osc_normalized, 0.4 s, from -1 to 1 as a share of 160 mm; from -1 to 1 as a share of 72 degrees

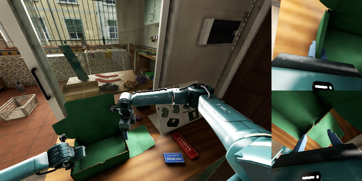R 466 -127 115, 0 0 -100, 86 -50 0, 71. L 475 146 28, 42 1 -91, 2 -100 0, 9. Base. Camera 114 -35 583, 80 -32 -50, -37 -93 0

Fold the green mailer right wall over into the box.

[0.066, -0.360, -0.159, 0.080, 0.020, -0.486, 0.77, -0.004, 0.330, 0.005, -0.003, 0.004, -0.002, 0.88, 0.000, 0.000, 0.000]
